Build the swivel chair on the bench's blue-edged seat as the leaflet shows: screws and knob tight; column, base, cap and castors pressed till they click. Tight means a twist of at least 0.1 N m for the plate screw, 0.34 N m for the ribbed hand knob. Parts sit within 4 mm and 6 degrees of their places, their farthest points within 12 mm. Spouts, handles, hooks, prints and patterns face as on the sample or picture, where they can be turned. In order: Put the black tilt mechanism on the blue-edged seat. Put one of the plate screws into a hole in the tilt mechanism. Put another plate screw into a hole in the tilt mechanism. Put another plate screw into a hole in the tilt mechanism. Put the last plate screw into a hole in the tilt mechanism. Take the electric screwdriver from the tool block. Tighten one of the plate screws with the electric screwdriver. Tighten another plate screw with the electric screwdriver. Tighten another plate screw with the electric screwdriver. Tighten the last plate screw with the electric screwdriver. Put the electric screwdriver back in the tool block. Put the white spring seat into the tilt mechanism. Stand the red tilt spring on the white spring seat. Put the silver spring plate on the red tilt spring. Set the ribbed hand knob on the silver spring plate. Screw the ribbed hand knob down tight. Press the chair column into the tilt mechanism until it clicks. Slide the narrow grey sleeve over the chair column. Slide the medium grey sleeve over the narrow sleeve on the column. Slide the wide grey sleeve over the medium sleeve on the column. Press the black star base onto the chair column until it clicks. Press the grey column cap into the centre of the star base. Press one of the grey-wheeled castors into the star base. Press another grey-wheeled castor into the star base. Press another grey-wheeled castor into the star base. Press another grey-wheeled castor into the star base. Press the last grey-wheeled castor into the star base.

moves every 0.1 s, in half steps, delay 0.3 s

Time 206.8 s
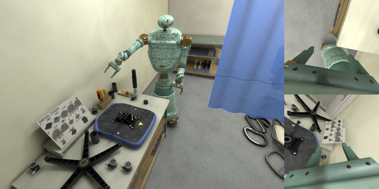C535 R416661557441555441433426498066e448652659 L580747608486599506407485534110e608704673

B502460522
B501464520
B501468517
B501473515
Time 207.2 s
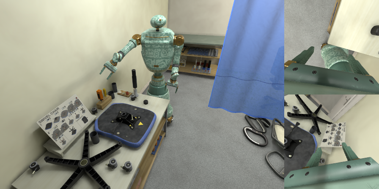C535 R408661551446555437433426493066e432652655 L568747614485599505405485527110e591704681

B501478512
B500482510
B500487507
B500493504
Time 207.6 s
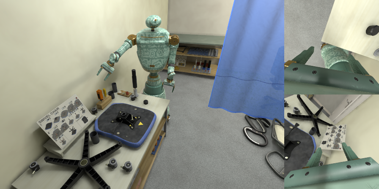C535 R404661547449555434433426490066e421652652 L560747618485599504404485523110e579704686

hold
hold
hold
hold
